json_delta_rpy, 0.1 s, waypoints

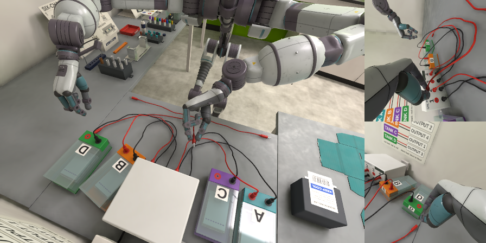R 882 -362 150, 9 18 -98, 99 12 11, 2, tips 21 42 153, 24 75 155, 9 54 92. L 843 52 140, 79 20 -58, -31 95 -9, 0, tips 21 -46 153, 24 -71 155, 9 -56 79. Base. Camera 1173 101 632, -60 -17 -78, -33 94 4

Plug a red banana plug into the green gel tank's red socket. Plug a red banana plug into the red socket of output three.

{"right": {"position": {"x": -1.7, "y": 1.0, "z": -8.1}, "rotation": {"roll": -6.7, "pitch": -3.8, "yaw": 5.7}, "grip": 0.05, "thumb": {"thumb_x": 0.0, "thumb_y": -3.0, "thumb_z": 0.0}, "index": {"index_x": -0.2, "index_y": 3.5, "index_z": 0.8}, "middle": {"middle_x": 0.0, "middle_y": 0.2, "middle_z": 0.6}}, "left": {"position": {"x": -0.7, "y": 0.5, "z": 0.4}, "thumb": {"thumb_x": 2.0, "thumb_y": -13.0, "thumb_z": -4.0}, "index": {"index_x": 2.0, "index_y": 12.0, "index_z": -4.3}, "middle": {"middle_x": 0.0, "middle_y": 0.0, "middle_z": -0.1}}, "base": {"forward": 0.4, "left": 0.0, "turn_left": 0.0}}
